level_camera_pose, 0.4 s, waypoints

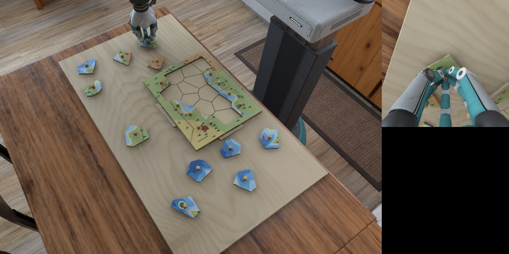R -194 862 977, 0 100 0, 24 0 -97, 8, tips 0 -11 147, 12 -4 147, 7 10 147, -7 10 148, -11 -4 147. Base. Camera 907, -1 85 53, 100 1 0
R451716494500600500524500403008t500500500i500500500m500500500r500500500l500500500 B500500500

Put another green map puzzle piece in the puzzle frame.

R460708484500600500495500400000t500506497i494502496m496494496r505492495l507503496
